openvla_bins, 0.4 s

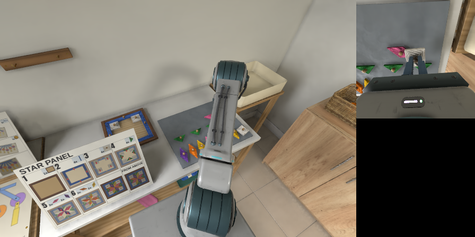R 262 -64 1024, 1 65 76, 87 -37 31, 11. Base. Camera 798, 0 -66 -75

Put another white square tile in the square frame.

56 143 112 127 128 129 1 128 128 128
